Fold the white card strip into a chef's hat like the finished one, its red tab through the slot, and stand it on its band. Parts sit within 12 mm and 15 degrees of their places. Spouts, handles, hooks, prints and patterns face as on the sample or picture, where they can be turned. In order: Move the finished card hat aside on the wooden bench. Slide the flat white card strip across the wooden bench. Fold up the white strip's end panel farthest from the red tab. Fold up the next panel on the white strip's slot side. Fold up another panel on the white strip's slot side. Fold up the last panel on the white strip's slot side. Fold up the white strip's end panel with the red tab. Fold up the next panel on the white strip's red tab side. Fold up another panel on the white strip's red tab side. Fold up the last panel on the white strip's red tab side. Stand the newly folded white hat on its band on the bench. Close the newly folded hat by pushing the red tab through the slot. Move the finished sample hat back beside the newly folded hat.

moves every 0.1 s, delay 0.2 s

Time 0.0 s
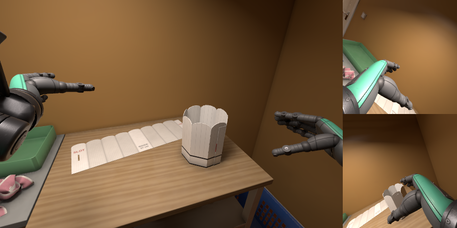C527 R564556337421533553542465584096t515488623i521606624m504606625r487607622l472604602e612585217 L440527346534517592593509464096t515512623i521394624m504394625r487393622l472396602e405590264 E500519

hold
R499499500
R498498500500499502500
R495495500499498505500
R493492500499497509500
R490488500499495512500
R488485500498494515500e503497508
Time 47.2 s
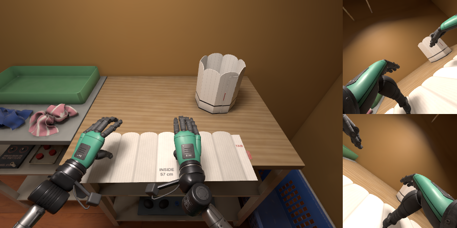C542 R505608342494562578495422562096t524478619i521606624m504607625r487607622l472605602e568607228 L452608340530559575478581445096t510516620i521394624m504394625r487393622l472396602e402594213 E500536

R480501456499495499500t495506502 L472504458501502500500
R475503459498495499500 L472507460500502500500
R469505467497494499500 L472511462500502500500
R463508478497492499500 L473517462500502500500
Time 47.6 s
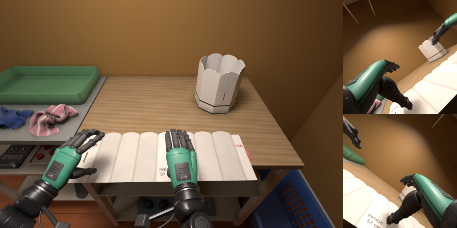C542 R498607325490563577491423563096t516486622i521606624m504607625r487607622l472605602e571606218 L441607324532559574477581446096t515512623i521394624m504394625r487393622l472396602e398583197 E500536

R459514488496490499500 L475524464500502500500e510487477
R459520495496490499500 L477530467500502500500
R460524499496490499500 L478536472500502500500
R461527499496490499500 L478540479
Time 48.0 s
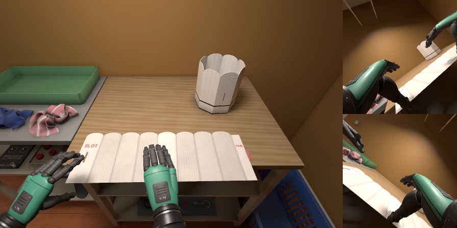C542 R483611314483567572483426565096t515488623i521606624m504607625r487607622l472605602e566607215 L430614308534559573475581447096t515512623i521394624m504394625r487393622l472396602e399575185 E500536

R462526503496490499500 L479542486499502500500
R462524510496491499500 L480544493499502500500
R464522519496491499500 L483545501500502500500
R467520526496491499500 L489544510
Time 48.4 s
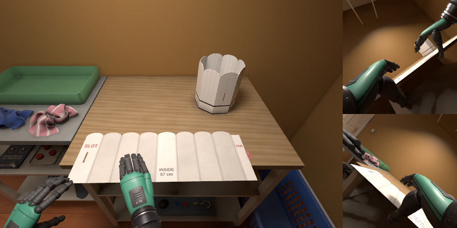C542 R466622314474571566472429565096t515488623i521606624m504607625r487607622l472605602e558608222 L421630299536558573474581448096t515512623i521394624m504394625r487393622l472396602e402576184 E500536

R475518525497493500500 L497536516499501501500
R487517514499496500500 L502522520
R497516504 L504510517
R501514500 L503503509
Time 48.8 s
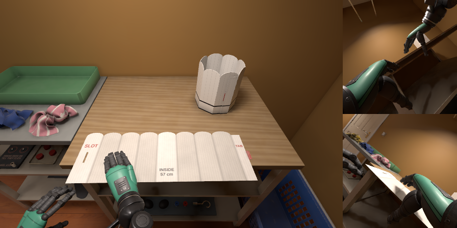C542 R451630322468574559464433565096t515488623i521606624m504607625r487607622l472605602e549608234 L416647302538558572473581449096t515512623i521394624m504394625r487393622l472396602e402586195 E500536

R502511500
R501506500 L500500500500500500500
R501504500499500500500i500498501
Ri500497501m500496501
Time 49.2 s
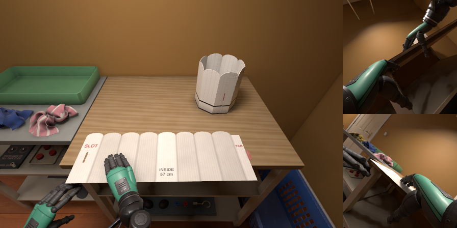C542 R450636323466574559463432564096t515488623i521608623m504609625r487607622l472605602e548608235 L417650307538559571472581448096t515512623i521394624m504394625r487393622l472396602e402589200 E500536

Ri501496502
Ri501495502m500495501
R500497501m500494501
R499488501i500494502
R494481500m500495501
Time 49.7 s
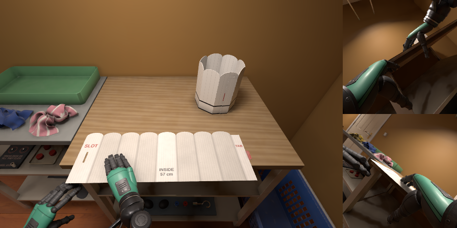C542 R450636323466573559463432563096t515488623i521608623m504609625r487607622l472605602e548608235 L417650307538559571472581448096t515512623i521394624m504394625r487393622l472396602e402589200 E500536

R488479500i499500500m499500500
R489494500i500503499m500502500e496498511
R495512500m500503500e500499509
R500520500
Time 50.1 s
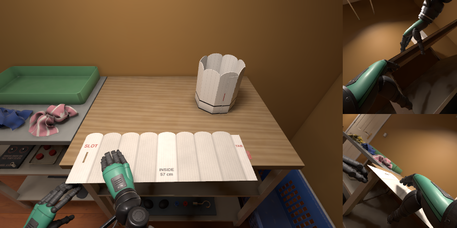C542 R448630323466574558463433564096t515488623i521603625m504603626r487607622l472605602e547608236 L417650307538559571472581448096t515512623i521394624m504394625r487393622l472396602e402589199 E500536

R501517499
R501510499
Ri500501500
hold
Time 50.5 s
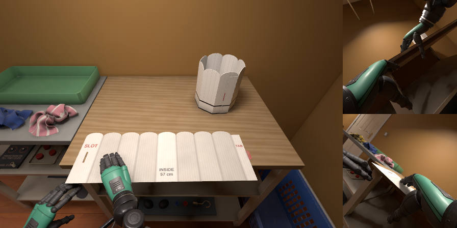C542 R446635323466574558463433564096t515488623i521605625m504607626r487607622l472605602e546608238 L417650307538559571472581448096t515512623i521394624m504394625r487393622l472396602e402589199 E500536

Rm500497500
L499499501
R500502500 L493488502
Ri500497501m500496501 L487475504
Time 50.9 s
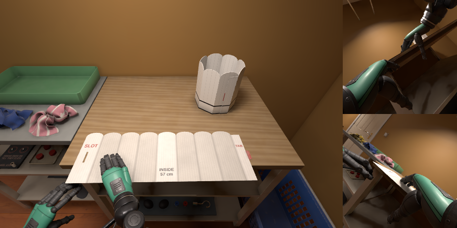C542 R446636323466574559463432564096t515488623i521608623m504609625r487607622l472605602e546608238 L417650307538559571472581448096t515512623i521394624m504394625r487393622l472396602e402589199 E500536

L489470503
Ri500497501m500495501 L494471503
Ri500497501 L501473514
Ri500496501 L507474530
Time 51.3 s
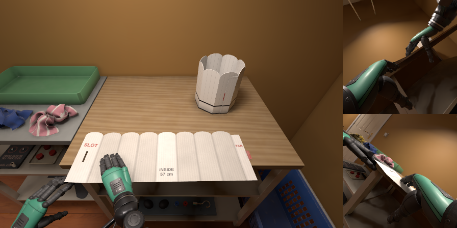C542 R446636323466574559463432564096t515488623i521607624m504608625r487607622l472605602e546608238 L414643308538559571472581448096t515512623i521394624m504394625r487393622l472396602e399584197 E500536

Rm501495501 L512477539
Rm501495501 L515481538
Rm501495501 L517486525i500498499
L520489510
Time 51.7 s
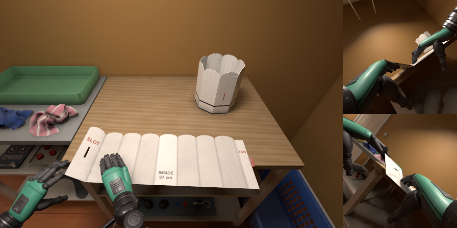C542 R446635323466574559463432564096t515488623i521607624m504607625r487607622l472605602e546608238 L416631318538559571472581448096t515512623i521396625m504394625r487393622l472396602e395583201 E500536

Ri500496501 L519493501i501497499
Rm501495501 L515496499
Ri500495501 L509499500i501495498
R500503500i500494502m501495502 L506500500i501497499
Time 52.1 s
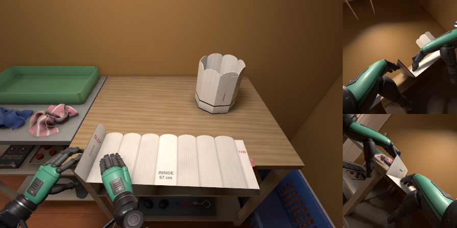C542 R446635323466573559464432564096t515488623i521606624m504607625r487607622l472605602e546608238 L423627324538559571472581448096t515512623i520397625m504394625r487393622l472396602e395584203 E500536

Ri500491503
Ri500489503 Li501497499
L497500501
Ri500489503 L492501501
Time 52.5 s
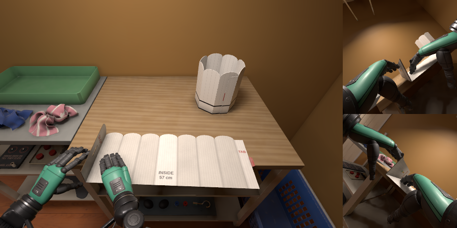C542 R446635323466573559464432564096t515488623i521605624m504606626r487607622l472605602e546608238 L426626324538559572472581448096t515512623i521394624m504394625r487393622l472396602e395585203 E500536

Ri500489503m500496500 L488502500
Ri500488503 L486505499i500501500
Rm500497500 L487507499
R501505499 L488509498
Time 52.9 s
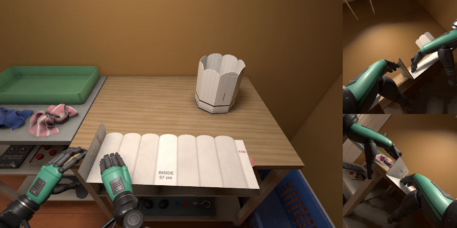C542 R446635323466573559464432564096t515488623i521603625m504605626r487607622l472605602e546608238 L423627324538559572472581448096t515512623i521392623m504394625r487393622l472396602e395584203 E500536

Rm501498500 L490510490i500501501
R501504499m501499500 L491511481
R501492499 L493513474
R500477499m500499500 L494516471
